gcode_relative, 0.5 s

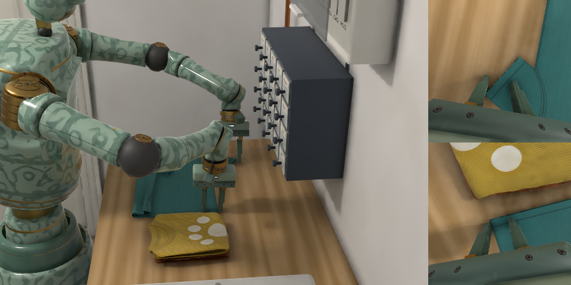R 535 -184 767, -6 -1 -100, -100 1 6, 33. L 612 79 766, -3 -37 -93, -100 1 3, 40. Base. Camera 456 -1480 1631, 6 89 -46, 100 -7 -1

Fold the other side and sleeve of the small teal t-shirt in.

T1 G91 G1 X-0.8 Y0.0 Z-2.9
T2 G91 G1 X-1.0 Y-0.3 Z-2.6
